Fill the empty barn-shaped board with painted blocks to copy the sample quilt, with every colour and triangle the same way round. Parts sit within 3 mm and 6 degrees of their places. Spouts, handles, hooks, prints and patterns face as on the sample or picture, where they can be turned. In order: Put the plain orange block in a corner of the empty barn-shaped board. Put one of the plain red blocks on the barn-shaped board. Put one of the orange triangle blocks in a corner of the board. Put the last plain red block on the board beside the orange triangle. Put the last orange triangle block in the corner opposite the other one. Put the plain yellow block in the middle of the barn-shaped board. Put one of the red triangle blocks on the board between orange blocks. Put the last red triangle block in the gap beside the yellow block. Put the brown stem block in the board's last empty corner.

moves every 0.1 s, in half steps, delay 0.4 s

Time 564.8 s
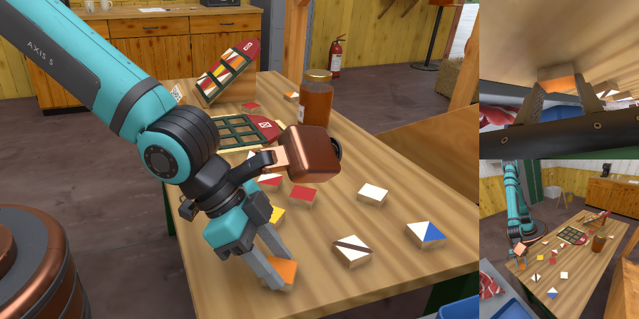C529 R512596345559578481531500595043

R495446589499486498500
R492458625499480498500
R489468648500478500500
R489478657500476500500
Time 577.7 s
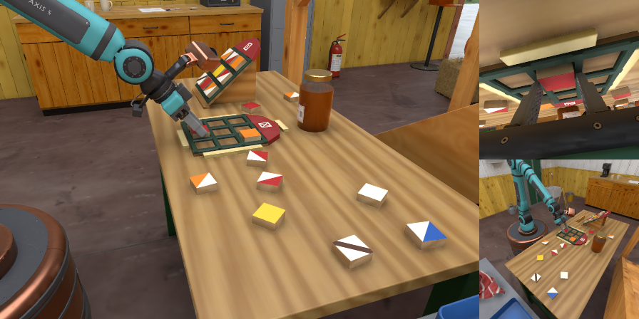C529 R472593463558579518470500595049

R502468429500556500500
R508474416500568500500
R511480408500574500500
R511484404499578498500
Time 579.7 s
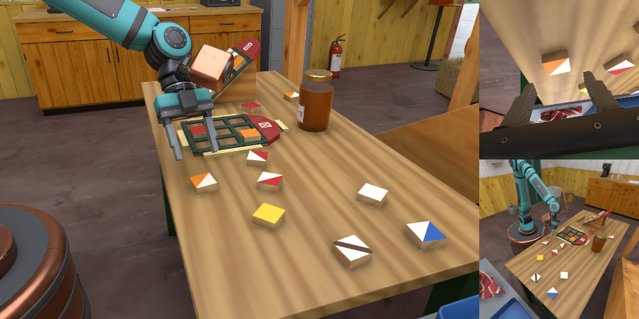C529 R476585410527580446590500544067

hold
R504514490
R509528481
R513546470
R514552466
R511546469
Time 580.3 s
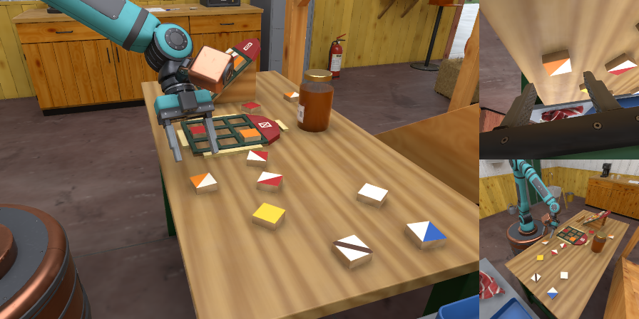C529 R476585410527579445590500544067

R509536475
R506522484
R503510492500500500460
R500502496500502500460
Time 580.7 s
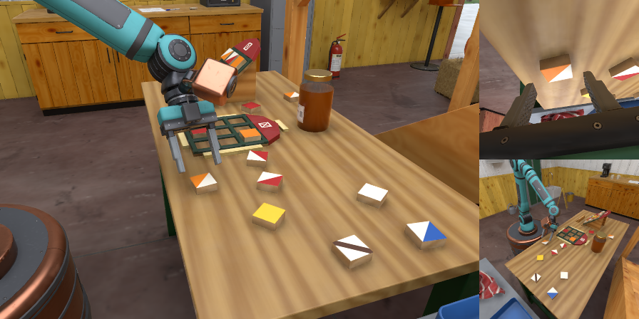C529 R478591407526579445590500544067

R499500498500502500460
R499498498500500500460
R497496499500500500490
R497480499500500500490
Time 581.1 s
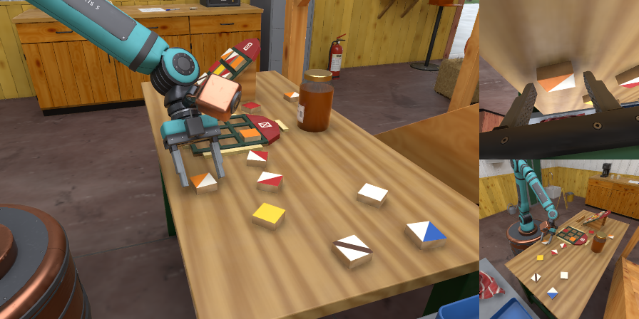C529 R479596404526579445590500544064

R498460501500500500490
R501444508500496500500
R505440522500488500500
R513444555500470500500
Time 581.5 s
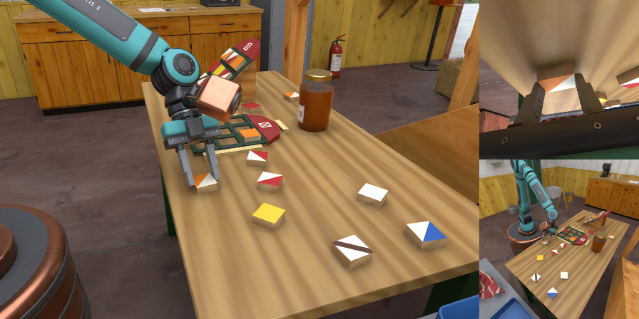C529 R479596403526579445590500543043

R522452593500452500500
R529462625502438499500
R534472640502430499500
R535482648502426499500
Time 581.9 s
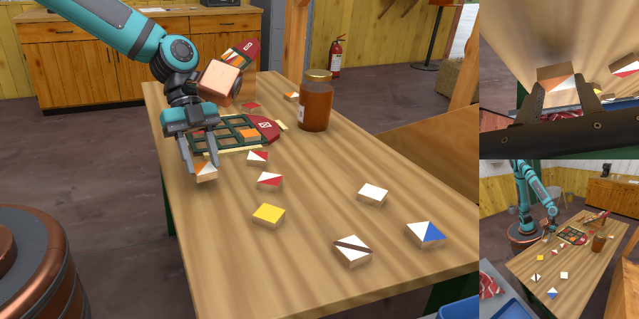C529 R480589405528580446589501546043

R535488653501422497500
R533492653501422497500
R531496654504422498500
R529498655504422498500
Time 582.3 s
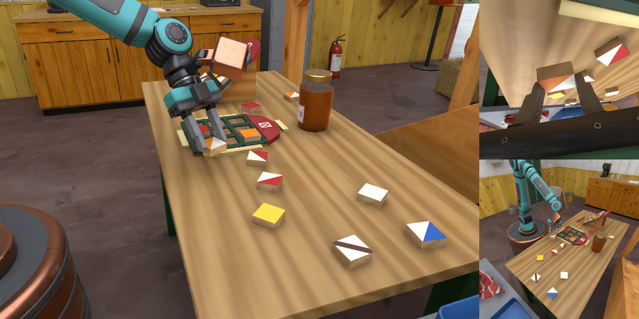C529 R484583423543580457570501572043

R529500655504422498500
R529502655502422499500
R528504653502424499500
R524512642502430499500
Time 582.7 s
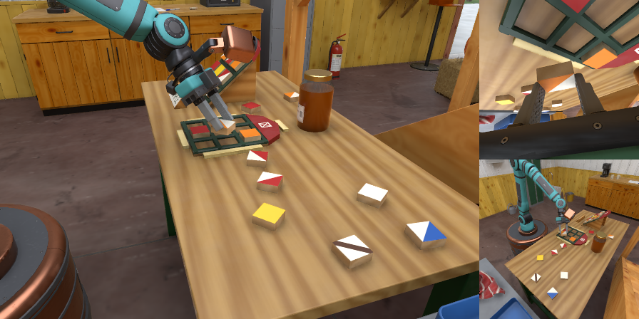C529 R489582447556580478535501593043

R520516624502438499500
R514524590502454499500
R508526555502472499500
R503518527502486499500
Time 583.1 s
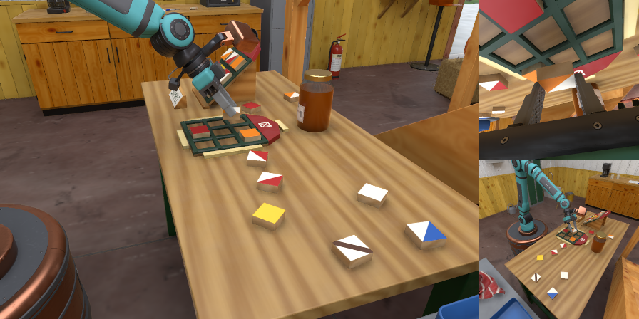C529 R494583471560580502495501600043

R500510511502494499500
hold
hold
hold
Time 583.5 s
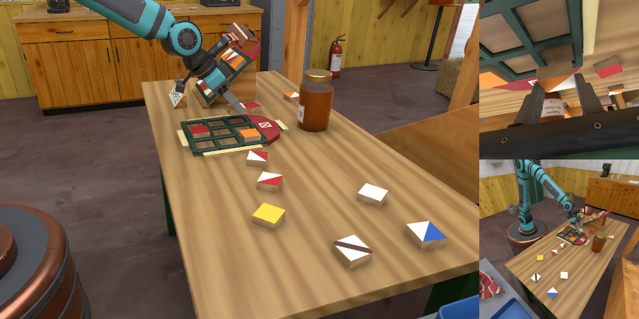C529 R496587485558580516472501596043

hold
R497508499
R497518499
R497528499
R499528498
R499524498
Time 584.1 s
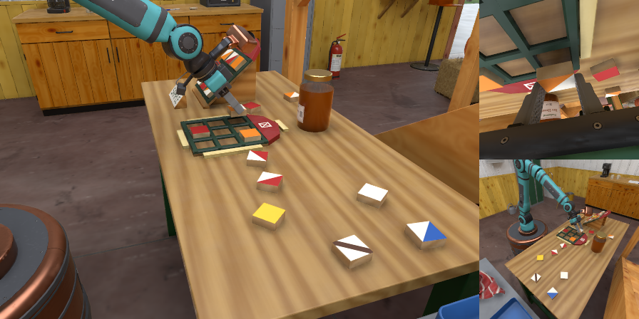C529 R496588486558580518470500595043

R499516498
R497508499
R497502499500498500510
R497500499500498500506
